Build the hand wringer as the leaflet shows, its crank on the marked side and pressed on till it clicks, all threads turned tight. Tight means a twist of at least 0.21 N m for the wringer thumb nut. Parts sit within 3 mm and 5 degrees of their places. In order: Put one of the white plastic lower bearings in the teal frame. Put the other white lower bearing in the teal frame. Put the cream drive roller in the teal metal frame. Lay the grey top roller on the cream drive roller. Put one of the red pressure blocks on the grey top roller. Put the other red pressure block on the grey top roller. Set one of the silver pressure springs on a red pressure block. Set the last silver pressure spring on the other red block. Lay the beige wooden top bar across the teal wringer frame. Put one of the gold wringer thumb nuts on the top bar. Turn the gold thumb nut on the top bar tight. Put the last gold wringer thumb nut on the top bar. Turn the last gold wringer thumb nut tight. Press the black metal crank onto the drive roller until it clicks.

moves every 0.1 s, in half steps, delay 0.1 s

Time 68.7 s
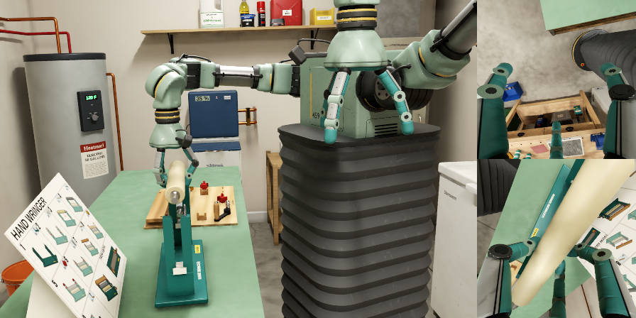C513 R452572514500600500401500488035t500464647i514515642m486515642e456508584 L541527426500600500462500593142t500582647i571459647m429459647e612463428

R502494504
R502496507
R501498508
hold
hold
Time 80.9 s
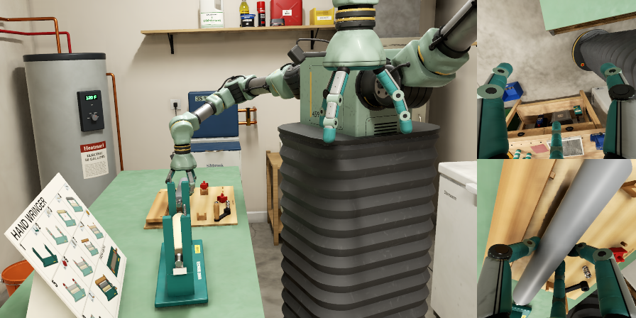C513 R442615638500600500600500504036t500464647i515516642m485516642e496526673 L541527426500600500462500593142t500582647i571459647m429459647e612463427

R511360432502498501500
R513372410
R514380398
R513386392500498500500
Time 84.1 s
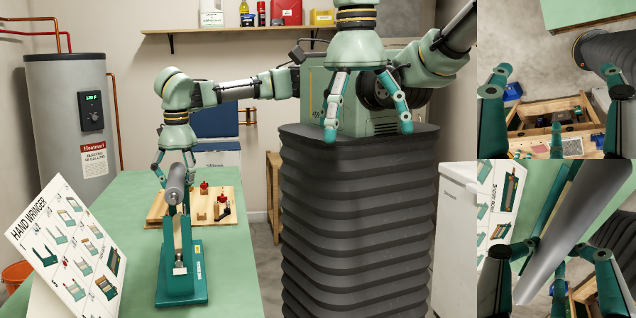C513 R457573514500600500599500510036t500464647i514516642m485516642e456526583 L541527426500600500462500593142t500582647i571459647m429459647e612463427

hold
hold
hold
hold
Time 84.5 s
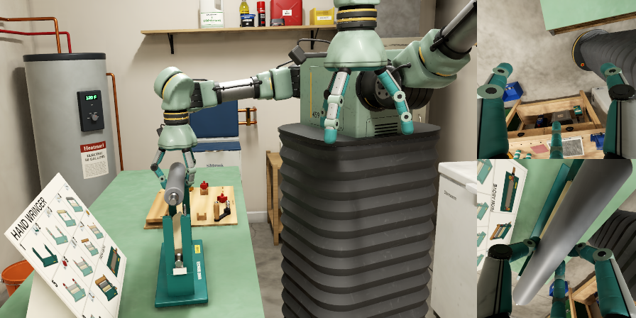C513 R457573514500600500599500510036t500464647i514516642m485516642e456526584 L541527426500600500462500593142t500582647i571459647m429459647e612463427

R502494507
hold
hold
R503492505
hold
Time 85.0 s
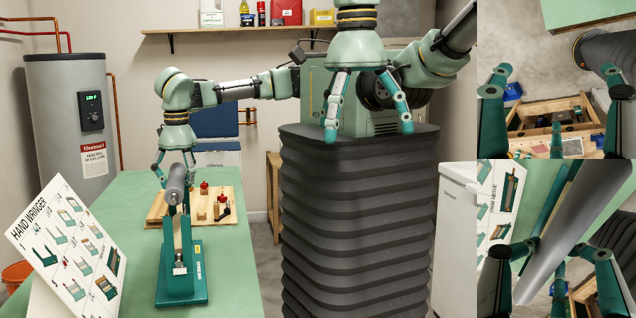C513 R457573515500600500599500510036t500464647i514516642m485516642e456526584 L541527426500600500462500593142t500582647i571459647m429459647e612463427

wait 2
R500506503499496502500
R499520502499494502500
R499532502
R500534503
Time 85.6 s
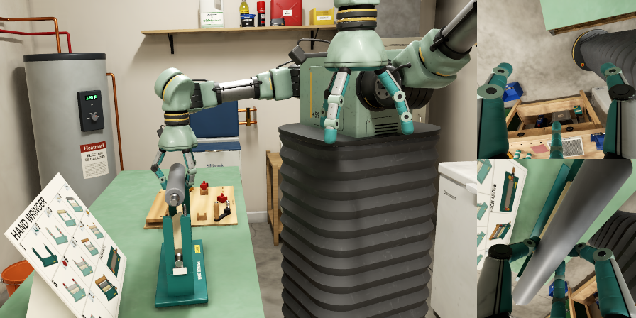C513 R457575514500600500599500511036t500464647i514516642m485516642e456527584 L541527426500600500462500593142t500582647i571459647m429459647e612463427

R500530503
R503526503
R503522503
R503522503
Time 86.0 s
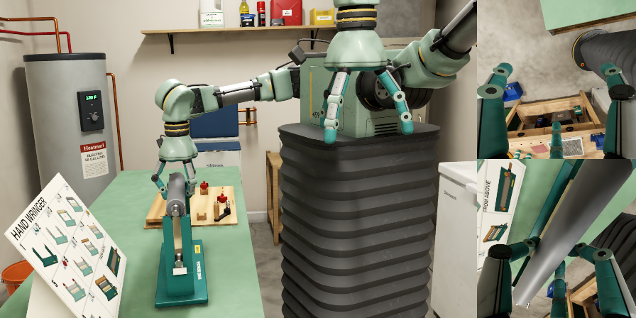C513 R457581514500600500599500513036t500464647i514516642m485516642e457531585 L541527426500600500462500593142t500582647i571459647m429459647e612463427

R503516503
hold
hold
hold
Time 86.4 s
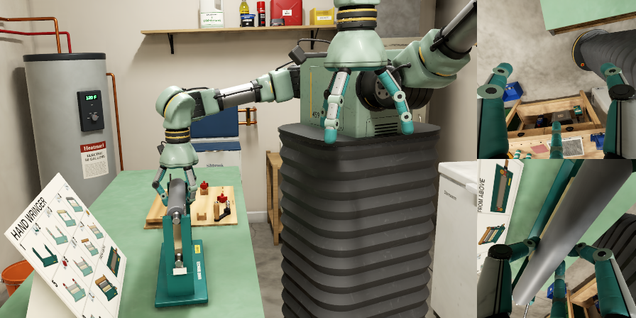C513 R457585514500600500599500513036t500464647i514516642m485516642e457533585 L541527426500600500462500593142t500582647i571459647m429459647e612463427

hold
R502518504
R502542504
R502562504
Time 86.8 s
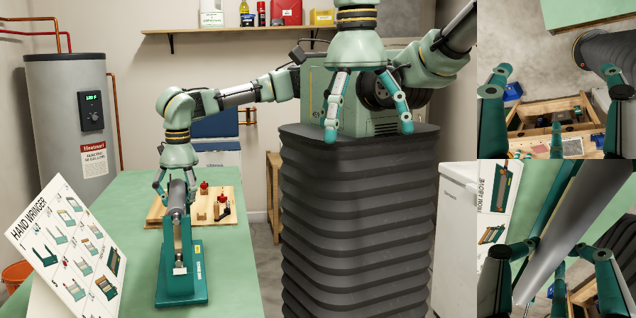C513 R457586514500600500599500513036t500464647i514516642m485516642e457535585 L541527426500600500462500593142t500582647i571459647m429459647e612463427

R500562503
R500550503
R503534503
R503518503
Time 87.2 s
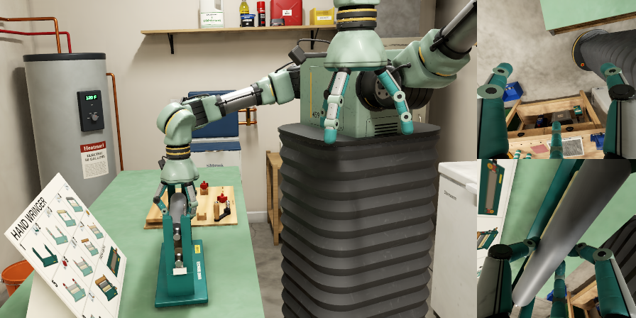C513 R457596514500600500599500513036t500464647i514516642m485516642e459541585 L541527426500600500462500593142t500582647i571459647m429459647e612463427

R503508503
hold
hold
hold
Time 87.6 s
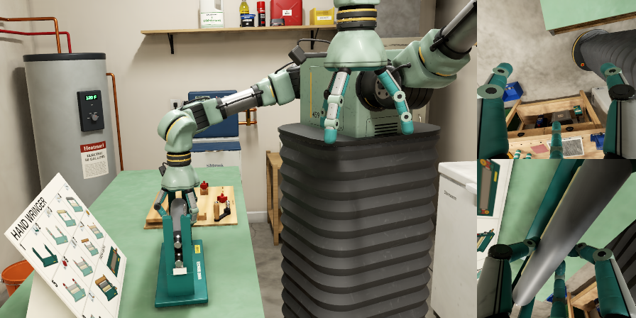C513 R457599514500600500599500513036t500464647i514516642m485516642e459542585 L541527426500600500462500593142t500582647i571459647m429459647e612463427

R500498503500500500500t500523492i489487493m511487493
Rt500516495i496491497m504491497
Rt500503499i511500503m489499503
Rt500493500i521506504m479505504
Rt500492500i523506504m477506504
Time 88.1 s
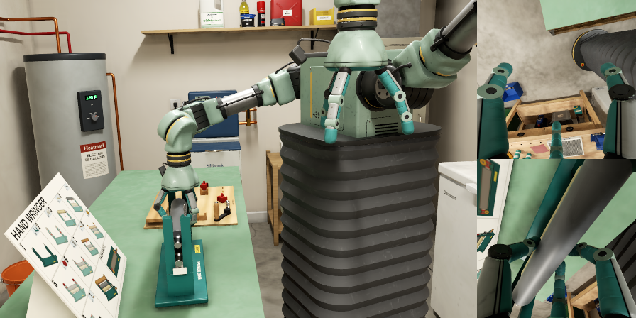C513 R457599514500600500599500513046t500463647i522518645m478518645e459542585 L542527426500600500462500593142t500582647i571459647m429459647e612463427

Rt500492500i521507502m479507502
Rt500496500i509502500m491503500
Rt500499500i502500500m498500500
R503494503t500501500m502499500
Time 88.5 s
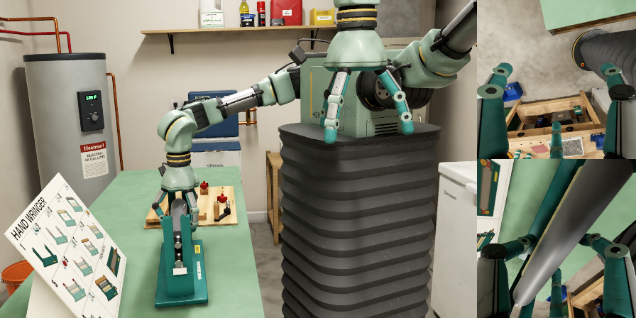C513 R457599514500600500599500513074t500456647i540523647m460523647e459542585 L541527426500600500462500593142t500582647i571459647m429459647e612463427

R503474503i498499500
R502444504t500504500i496498500m503498500
R502400504t500512500i490494500m510494500
R501364506t500512500i489494500m511494500
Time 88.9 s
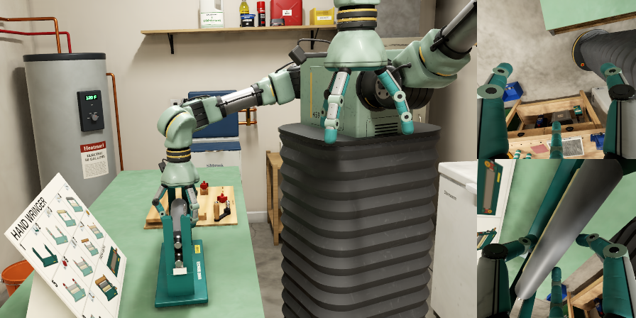C513 R457594514500600500599500513069t500458647i537521647m463521647e459540585 L541527426500600500462500593142t500582647i571459647m429459647e612463427

R503340515500504500500t500502499i497498499m504498499
R505338532500510500500t500509497i488493496m512493496e485400519
R509372577500526500500t500503499i497498499m503498499e487432557
R513416621500540500500t500511498i488493497m512493497
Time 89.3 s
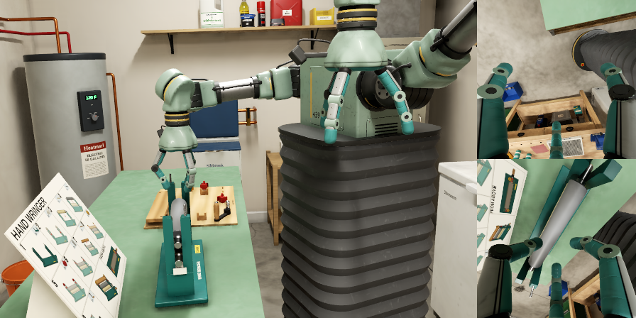C513 R457571517499600500600501510044t500469645i526515645m474515645e456526586 L541527426500600500462500593142t500582647i571459647m429459647e612463427

R508458656501554498500t500498502i502502502m498501502
R498482674501562498500t500503500i494497499m505497499
R480496677501566498500t500495502i505503502m495503502
R463506673500566500500i504502501
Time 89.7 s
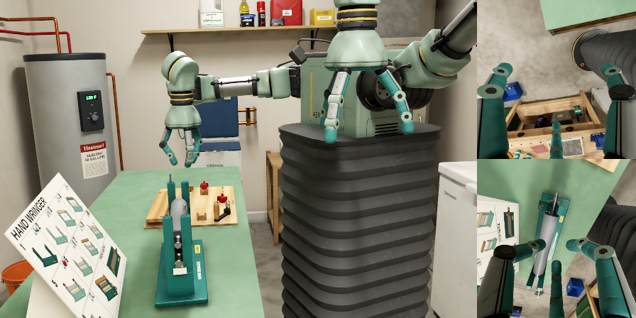C513 R457564542499600500597501478036t500472646i521513645m478513645e456523611 L541527426500600500462500593142t500582647i571459647m429459647e612463427

R452520667500564500500
R450538663500560500500
R454552661501556498500
R461562662501552498500
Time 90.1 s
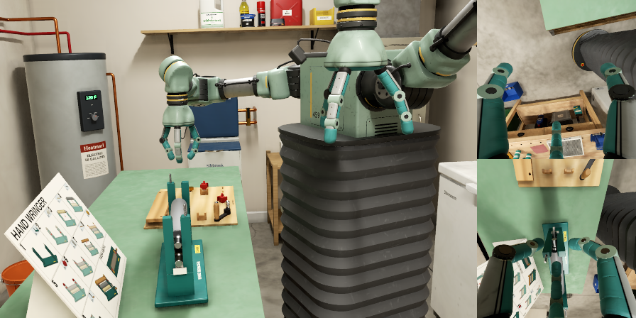C513 R449569568500600499585500447045t500469647i526515646m474515646e463527635 L541527426500600500462500593142t500582647i571459647m429459647e612463427

R473566663500550500500
R483566664502548501500
R500566665502546501500
R517564663502546501500
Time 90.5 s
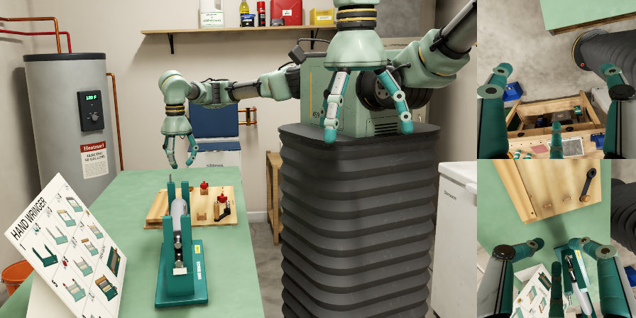C513 R445578590500600500570500429045t500469647i526515646m474515646e473530651 L541527426500600500462500593142t500582647i571459647m429459647e612463427

R535562660502546501500
R549562658502546501500
R561562653500546500500
R574564647500546500500
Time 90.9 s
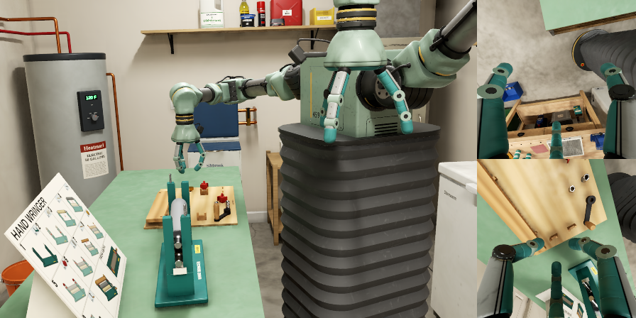C513 R450589614500600500551500414045t500469647i526515646m474515646e490529669 L541527426500600500462500593142t500582647i571459647m429459647e612463427

R583566639500548500500
R590570630500548500500
R584576609500544500500
R574580586499538502500
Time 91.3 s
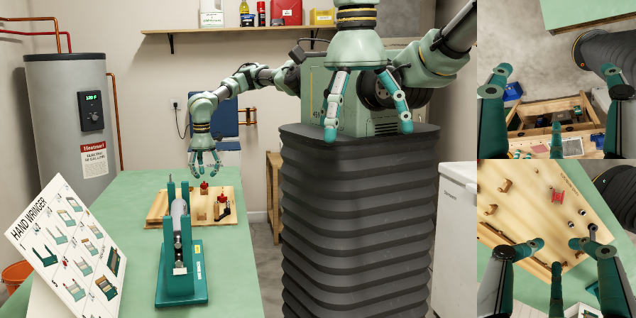C513 R464601638500600500524500403045t500469647i526515646m474515646e511513682 L541527426500600500462500593142t500582647i571459647m429459647e612463427

R553574556499526502500
R533562532500516500500
R517542517500508500500
R509526508
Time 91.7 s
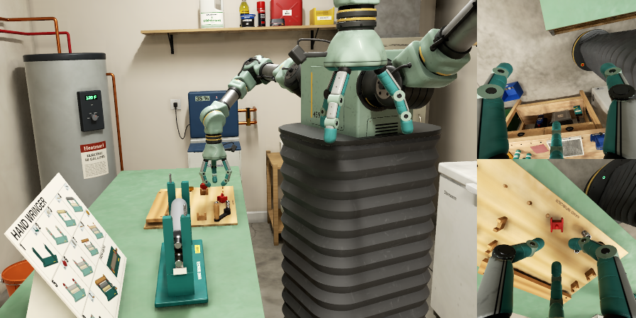C513 R470612645500600500513500401045t500469647i526515646m474515646e513511683 L541527426500600500462500593142t500582647i571459647m429459647e612463427

hold
hold
hold
hold
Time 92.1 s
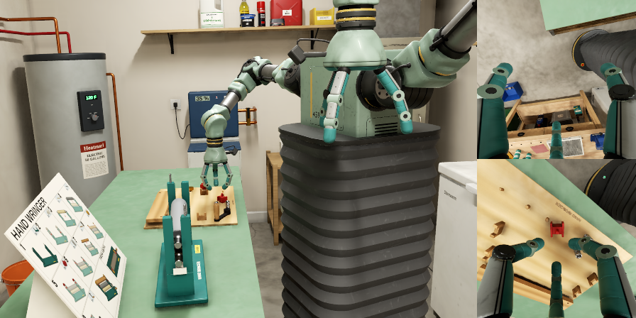C513 R471614646500600500512500401045t500469647i526515646m474515646e513511683 L541527426500600500462500593142t500582647i571459647m429459647e612463427

hold
hold
hold
R501498498
R501498496
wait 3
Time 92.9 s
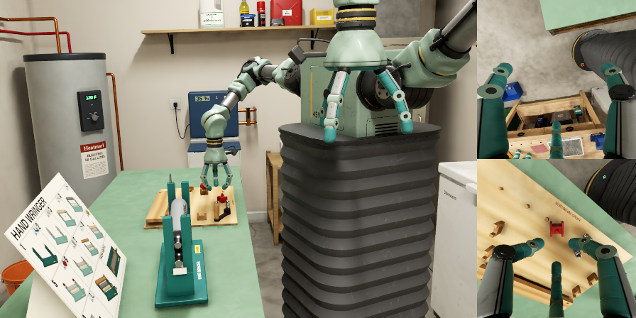C513 R471614645500600500512500401045t500469647i526515646m474515646e512512683 L541527426500600500462500593142t500582647i571459647m429459647e612463427

hold
R501514498
R501530498
R503544500
R503548500
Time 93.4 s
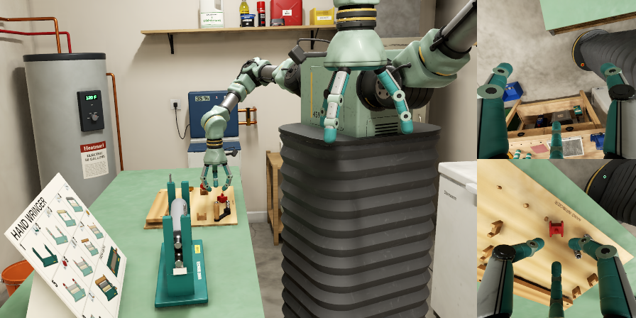C513 R471616645500600500512500401045t500469647i526515646m474515646e511514682 L541527426500600500462500593142t500582647i571459647m429459647e612463427

R503544500
R503536500502498501500t500504500i497498500m503498500
R503526500t500505500m504498500
R503516500t500505500i496498500
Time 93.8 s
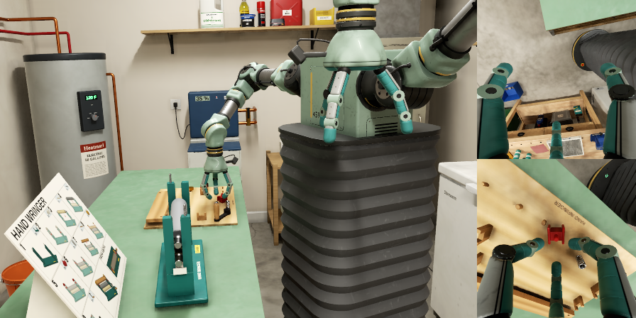C513 R471623645500600500513500401042t500471647i525514646m475514646e509518681 L541527426500600500462500593142t500582647i571459647m429459647e612463427

R503508500500500500500t500505500i496498500m504498500
Rt500505500i496498500m504498500
Ri496498500m504498500
Rt500502499i498499499m502499499
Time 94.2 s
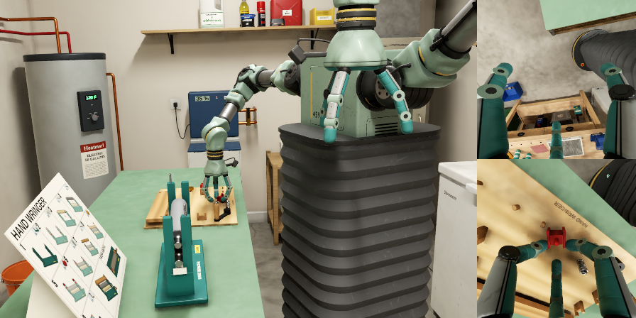C513 R471625645500600500513500401031t500477647i521512646m479512646e508519681 L541527426500600500462500593142t500582647i571459647m429459647e612463427

Rt500503498i496497498m503498498
Ri497497498
Rt500505499i496496499m503498499
hold
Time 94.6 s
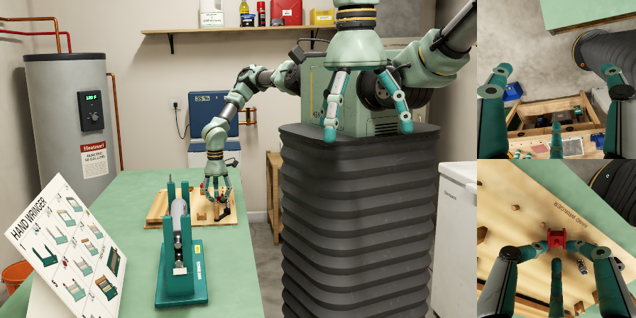C513 R471625645500600500513500401028t500477646i520512646m482510645e508519681 L541527426500600500462500593142t500582647i571459647m429459647e612463427

R502496501
R502484501
R502466501
R501422498
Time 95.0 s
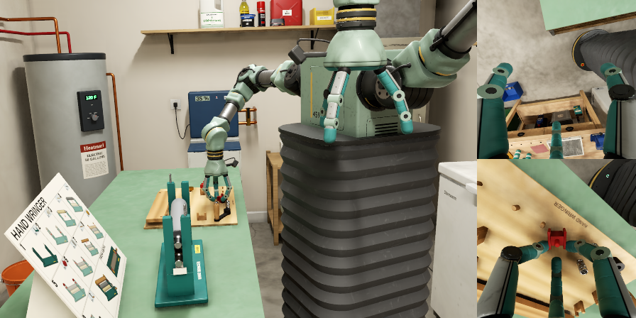C513 R471625645500600500513500401026t500478647i520513647m484509644e509519681 L541527426500600500462500593142t500582647i571459647m429459647e612463427

R498380493500494500500
R485358475500476500500
R469360452500454500500
R451382424500430500500
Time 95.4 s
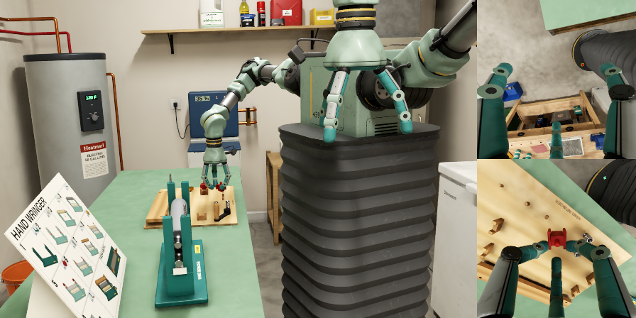C513 R469608643500600500518500402026t500478647i520513647m484509644e513509683 L541527426500600500462500593142t500582647i571459647m429459647e612463427

R440404405500414500500t500503499i496494498
R436422389500404500500
R437428377500400500500
R444432369500400500500
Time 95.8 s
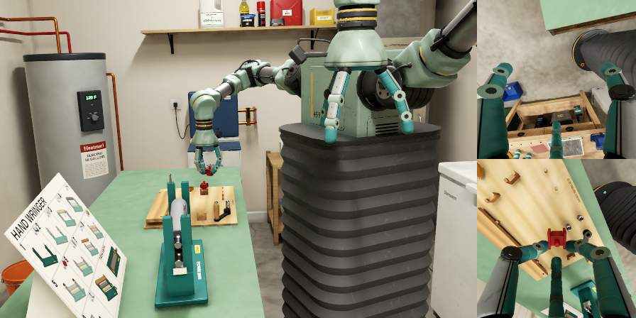C513 R461594631499600500554501416026t500478647i520512647m484509644e508515681 L541527426500600500462500593142t500582647i571459647m429459647e612463427

R452430363500400500500e385582417
R463430359500400500500
R469430354500398500500
R479430351500398500500
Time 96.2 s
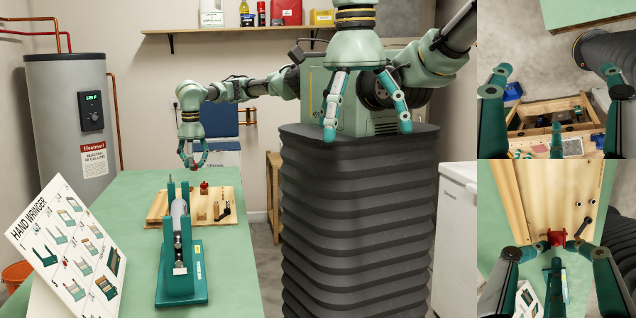C513 R452583608499600500592500461026t500478647i520512647m484509644e487530666 L541527426500600500462500593142t500582647i571459647m429459647e612463427

R486432352500398500500
R495430354500398500500
R501432359500398500500
R510432364500398500500
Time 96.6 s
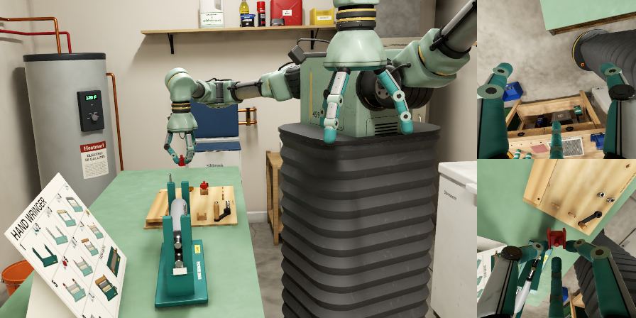C513 R450574588500600499600500508026t500478647i520512647m484509644e474530652 L541527426500600500462500593142t500582647i571459647m429459647e612463427

R516434369500400500500
R522444374499400502500
R525458381499400502500
R526486395499408502500
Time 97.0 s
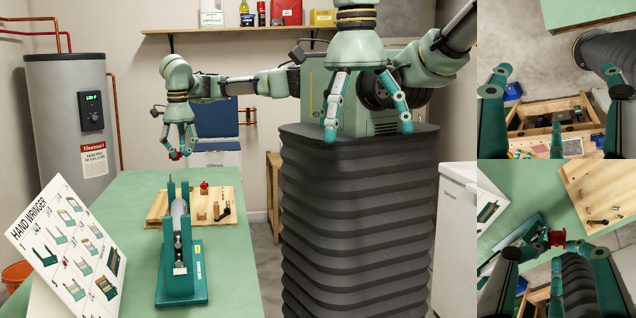C513 R451563564500600500577500564026t500478647i520512647m484509644e461521630 L541527426500600500462500593142t500582647i571459647m429459647e612463427

R525510412500418500500
R521530440500442500500
R513538464500464500500
R508534484497482500500
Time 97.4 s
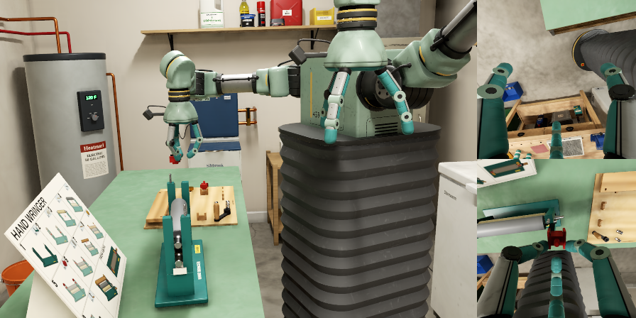C513 R455565550500600500545500590026t500478647i520512647m484509644e457520619 L541527426500600500462500593142t500582647i571459647m429459647e612463427

R504524495
hold
hold
R502498501500500500500
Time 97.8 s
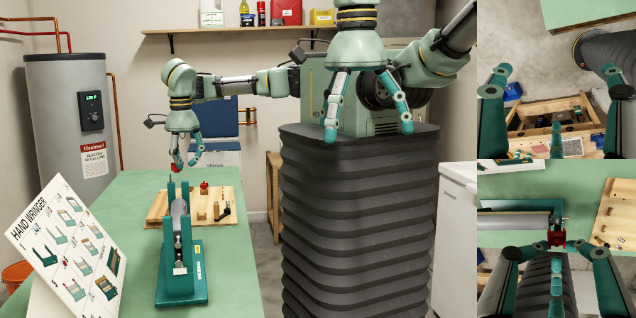C513 R455569549500600499540501592026t500478647i520512647m484509644e457522619 L541527426500600500462500593142t500582647i571459647m429459647e612463427

R502498501
hold
hold
hold
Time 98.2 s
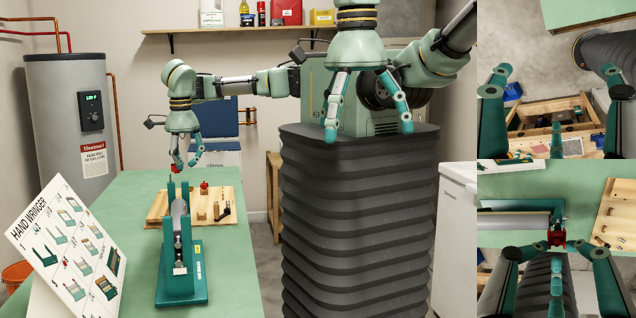C513 R455569549500600500540500592026t500478647i520512647m484509644e457522618 L541527426500600500462500593142t500582647i571459647m429459647e612463427

hold
R502498504
R502498507
hold
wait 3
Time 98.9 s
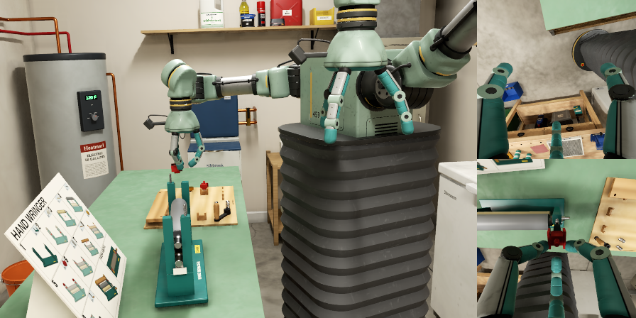C513 R455569549500600500540500592026t500478647i520512647m484509644e457522619 L541527426500600500462500593142t500582647i571459647m429459647e612463427

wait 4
Ri497494498
R502502501
R503514503500502503500
R503526503501502506500
R503532503
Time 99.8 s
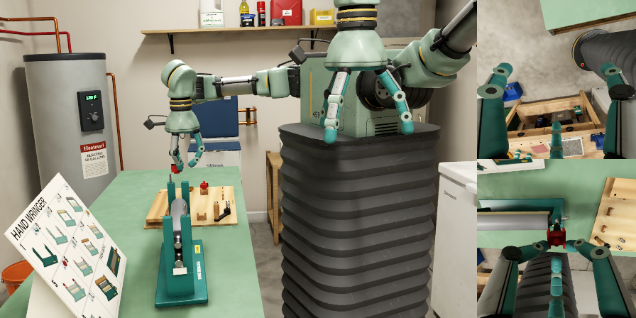C513 R455570549500600500540500592026t500478647i520512647m484509644e457523619 L541527426500600500462500593142t500582647i571459647m429459647e612463427

R503532503
R502528501
R502522501e501522498
R502518501e501520498
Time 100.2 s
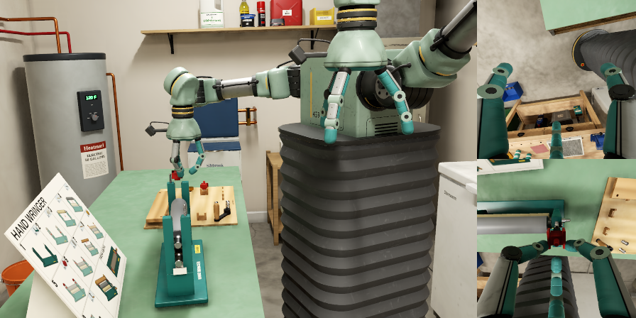C513 R456575549498600500541501591026t500478647i520512647m484509644e458526619 L541527426500600500462500593142t500582647i571459647m429459647e612463427

R503516503e503522497
Re501512498
hold
hold
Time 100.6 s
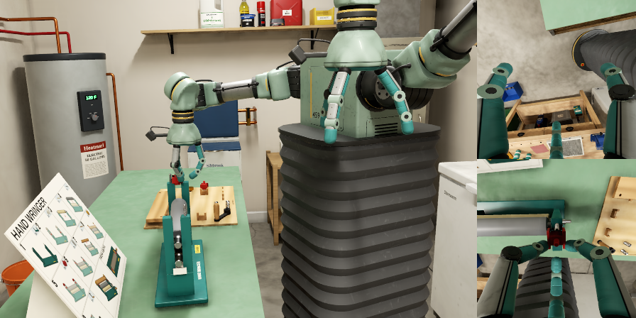C513 R456577549498600500540501591026t500478647i520512647m484509644e458529619 L541527426500600500462500593142t500582647i571459647m429459647e612463427

hold
R500498503
hold
R500502503
R500514503
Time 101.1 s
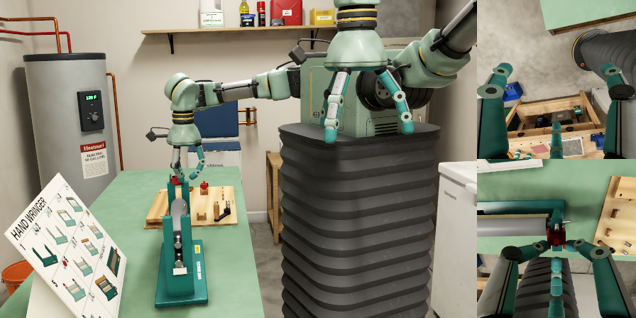C513 R456578549498600500540501591026t500478647i520512647m484509644e458529619 L541527426500600500462500593142t500582647i571459647m429459647e612463427

R502530504
R500542503
R502546501i497496498
R502544501
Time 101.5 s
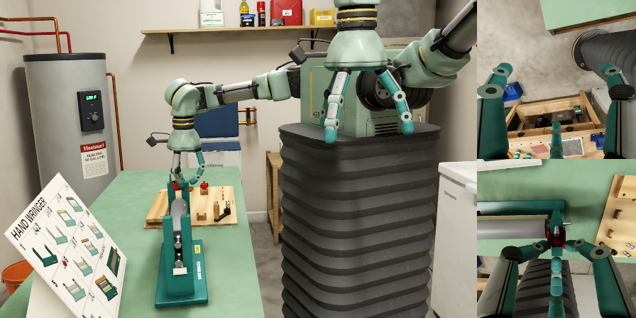C513 R455582549498600500541501591026t500478647i520512647m484509644e458531619 L541527426500600500462500593142t500582647i571459647m429459647e612463427

R503536503
R503528503
R502518504
R500510503
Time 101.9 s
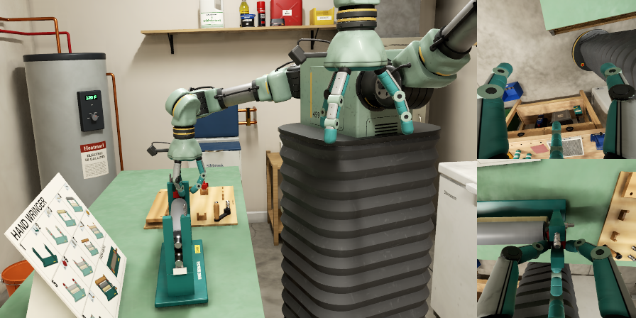C513 R456588549498600500540501591026t500478647i520512646m484509644e459535619 L541527426500600500462500593142t500582647i571459647m429459647e612463427

hold
hold
hold
hold
hold
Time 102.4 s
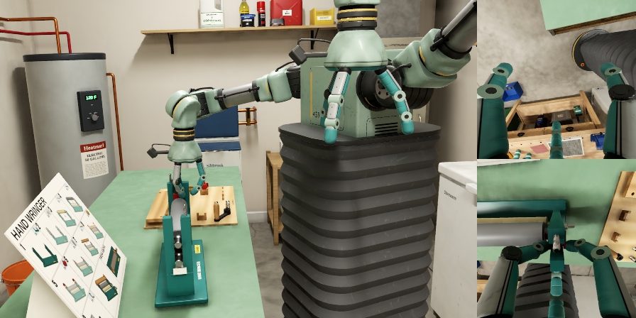C513 R455589549498600500540501591026t500479647i520512646m484509644e459536620 L541527426500600500462500593142t500582647i571459647m429459647e612463427

R502498501t500501499i498497499
R502496501t499500500i500499500
R502494501t500498500i501501500m499501500
R502490501t500497500i502501500m497502500
R503472503t500496500i503502500m496502500
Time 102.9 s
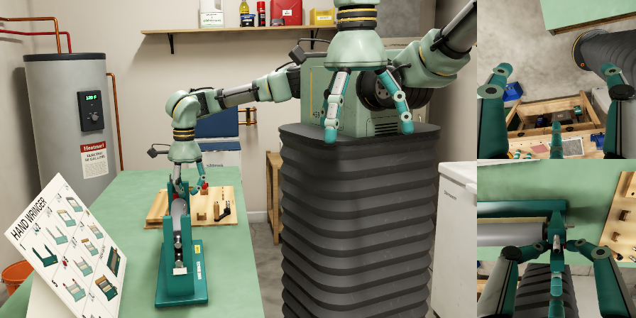C513 R455589549498600500540501591027t500478646i521513647m484509644e459536620 L541527426500600500462500593142t500582647i571459647m429459647e612463427

R503448503t500499500i500499500m499500500
R501406506t500493500i505502500m494504501
R497374513t500494500i504501500m493504501
R485374547500502500500m493504502
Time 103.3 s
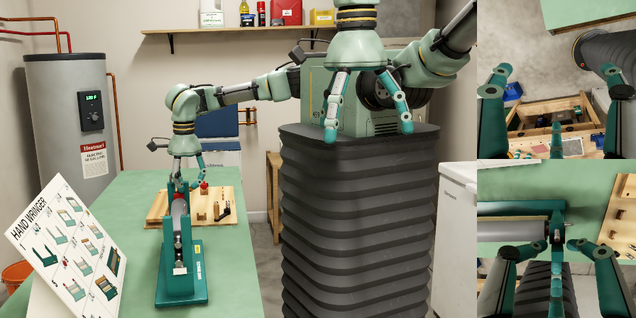C513 R455581549498600500541501591037t500472646i524514647m480512645e458528620 L541527426500600500462500593142t500582647i571459647m429459647e612463427

R475398585500504500500
R462446623500506497500m497502501e535468609
R457488648500506497500
R460520661501506498500
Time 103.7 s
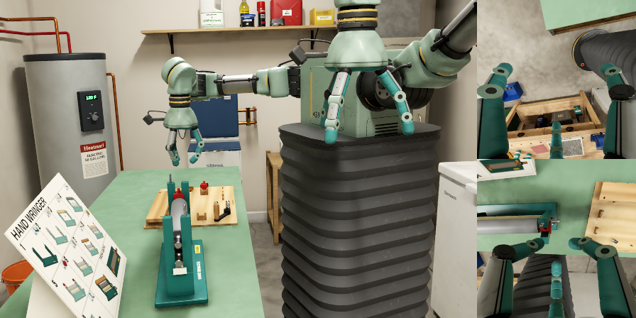C513 R452566559498600500542501591045t500469646i527515647m474515646e460520628 L541527426500600501462500593142t500582647i571459647m429459647e612463427

R465538664500506500500
R476544666500506500500
R486544666500506500500
R499544666500506500500
